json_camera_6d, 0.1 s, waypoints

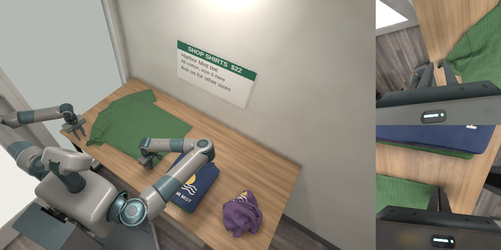R -242 274 1423, -4 63 78, -57 63 -54, 5. L -718 80 1486, -4 63 78, 63 -59 50, 31. Base. Camera 1319, 4 -63 -78
{"right": {"position": [-0.242, 0.274, 1.423], "rotation": [0.824, 0.462, -0.328, -0.565, 0.627, -0.536], "gripper": 0.005}, "left": {"position": [-0.718, 0.080, 1.486], "rotation": [-0.772, -0.511, 0.377, 0.634, -0.586, 0.504], "gripper": 0.031}, "base": [0.000, 0.000, 0.000]}

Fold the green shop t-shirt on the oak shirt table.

{"right": {"position": [-0.242, 0.274, 1.423], "rotation": [0.833, 0.449, -0.324, -0.552, 0.634, -0.541], "gripper": 0.006}, "left": {"position": [-0.709, 0.105, 1.493], "rotation": [-0.805, -0.479, 0.349, 0.592, -0.614, 0.522], "gripper": 0.031}, "base": [0.001, 0.000, 0.000]}
